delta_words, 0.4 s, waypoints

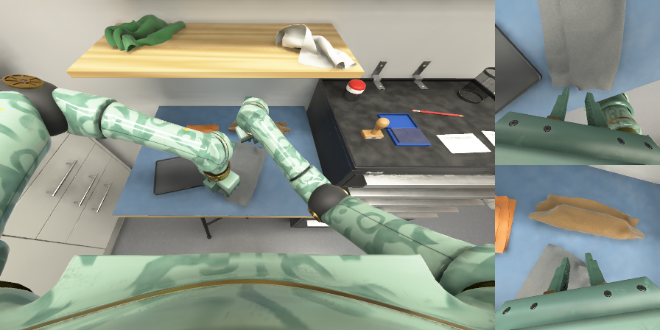R 25 494 439, 5 89 44, 92 -22 33, 30. L -77 499 216, 1 100 -1, 81 -1 -59, 30. Base. Head 0 58. Camera 1381, 0 85 53, 100 0 0

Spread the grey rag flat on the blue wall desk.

R left 29 down 7 tipaway 1 cw 26 tipleft 11 L down 8 near 3 ccw 13 B500500500
